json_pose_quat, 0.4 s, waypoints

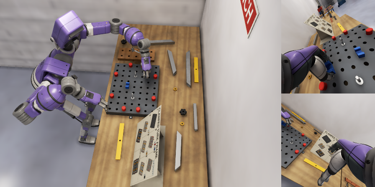R 346 -381 367, 0 0 -100, 100 0 0, 96, tips 15 -12 123, 21 106 124, 4 106 125, -13 107 122. L 575 57 127, 0 0 -100, -27 96 0, 37, tips 15 -20 124, 24 -71 125, 6 -71 125, -10 -42 56. Base. Camera 683 -1081 1529, -7 56 -82, 100 9 -2
{"right": {"position": [0.346, -0.381, 0.367], "rotation": [0.001, -0.707, -0.708, 0.002], "gripper": 0.096, "thumb": [0.015, -0.012, 0.123], "index": [0.021, 0.106, 0.124], "middle": [0.004, 0.106, 0.125], "ring": [-0.013, 0.107, 0.122]}, "left": {"position": [0.575, 0.057, 0.127], "rotation": [0.001, -0.134, 0.991, 0.001], "gripper": 0.037, "thumb": [0.015, -0.020, 0.124], "index": [0.024, -0.071, 0.125], "middle": [0.006, -0.071, 0.125], "ring": [-0.010, -0.042, 0.056]}, "base": [0.000, 0.000, 0.000]}

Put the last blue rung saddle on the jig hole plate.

{"left": {"position": [0.551, -0.003, 0.095], "rotation": [0.000, -0.004, 1.000, -0.003], "gripper": 0.022, "thumb": [0.016, -0.037, 0.120], "index": [0.023, -0.063, 0.124], "middle": [0.006, -0.062, 0.122]}}
